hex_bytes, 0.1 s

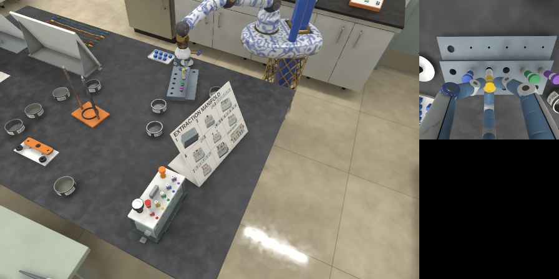R -116 1018 1344, -1 100 0, -56 0 -83, 14, tips 0 -15 146, 14 8 146, -12 7 146. Base. Camera 1924, 3 78 63, 100 -4 0

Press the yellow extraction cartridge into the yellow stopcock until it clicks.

804804703800800800FFF800800800800800800800800800800800800
